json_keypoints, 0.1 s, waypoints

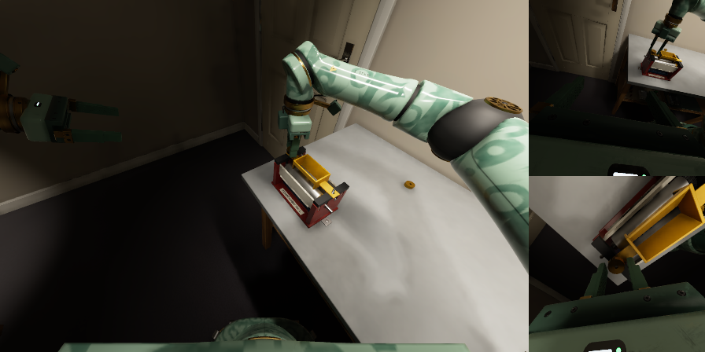R 573 -80 142, -1 0 -100, -100 -7 1, 36. L 538 354 250, 46 -77 -44, -86 -52 0, 110. Base. Head 0 50. Camera 178 0 486, 64 0 -77, 0 -100 0
{"right": {"points": [574.6, -79.2, 262.2, 601.1, -77.8, 141.9, 545.7, -81.8, 142.4]}, "left": {"points": [482.2, 445.9, 302.2, 482.3, 319.9, 249.8, 593.6, 387.1, 249.8]}, "base": [0.0, 0.0, 0.000], "head": [0.001, 0.872]}

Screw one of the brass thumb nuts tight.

{"right": {"points": [574.8, -79.3, 262.3, 592.8, -58.9, 142.1, 554.5, -99.8, 142.5]}, "left": {"points": [481.5, 445.3, 302.6, 481.9, 319.7, 249.3, 593.0, 387.0, 249.8]}, "base": [0.1, 0.2, 0.000], "head": [0.013, 0.859]}
